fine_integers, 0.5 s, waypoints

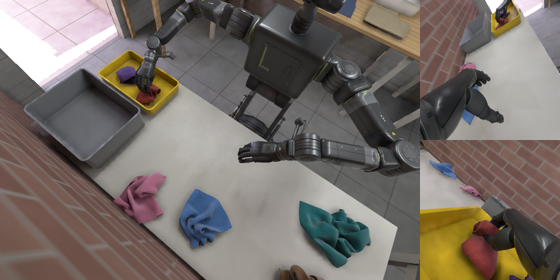R 386 -483 51, 48 21 -85, 78 33 52, 3, tips 16 42 122, 23 60 126, 4 59 126, -13 54 122, -28 54 109. L 410 133 173, 0 0 -100, -36 93 0, 90, tips 15 6 124, 21 -100 125, 4 -100 125, -13 -99 122, -27 -99 105. Base. Camera 764 115 892, -38 -20 -90, -59 80 7
38553,-48271,5056,15225,23095,6562,252,1637,4203,12249,2347,5982,12569,372,5928,12578,-1276,5352,12204,-2765,5445,10949,41021,13298,17307,5761,-30847,13,9036,1495,569,12440,2071,-9974,12523,410,-9958,12526,-1252,-9949,12167,-2728,-9855,10535,0,0,0

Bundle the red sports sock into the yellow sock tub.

37439,-48910,4677,15238,23084,6561,49,1736,5502,11649,2047,4782,12169,422,5277,12278,-1276,5553,12154,-2765,5745,10949,41022,13294,17306,5759,-30835,27,9059,1470,626,12429,2102,-9989,12517,392,-9975,12540,-1247,-9896,12164,-2786,-9924,10531,3,8,1
